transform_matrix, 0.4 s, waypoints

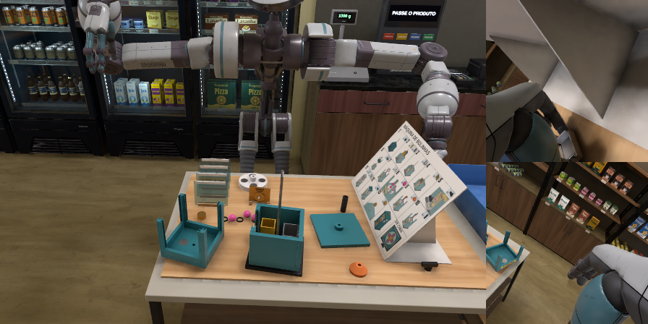R 495 -543 477, 0 0 -100, 100 0 0, 119, tips 21 -14 152, 30 130 154, 6 130 155. L 555 559 30, 13 23 -97, -87 50 0, 22, tips 22 -30 152, 22 -90 155, 9 -54 83. Base. Camera 1608 -92 764, -87 -1 -50, -2 100 1
right matrix: 0.000 1.000 -0.001 0.495 1.000 0.000 0.001 -0.543 0.001 -0.001 -1.000 0.477; gripper: 0.119; thumb: 0.021 -0.014 0.152; index: 0.030 0.130 0.154; middle: 0.006 0.130 0.155
left matrix: -0.483 -0.866 0.132 0.555 -0.835 0.501 0.226 0.559 -0.262 -0.001 -0.965 0.030; gripper: 0.022; thumb: 0.022 -0.030 0.152; index: 0.022 -0.090 0.155; middle: 0.009 -0.054 0.083
base: 0.000 0.000 0.000

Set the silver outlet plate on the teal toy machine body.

left matrix: -0.476 -0.870 0.126 0.554 -0.840 0.493 0.228 0.559 -0.260 0.003 -0.966 0.061; gripper: 0.007; thumb: 0.023 -0.046 0.149; index: 0.025 -0.071 0.151; middle: 0.009 -0.055 0.080
